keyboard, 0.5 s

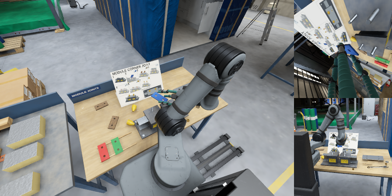R 100 598 530, -65 53 55, 41 85 -33, 60. Base. Camera 1634, 0 76 66, 100 0 0

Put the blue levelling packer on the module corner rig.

> d71 f18 s10 k1 e17 x13
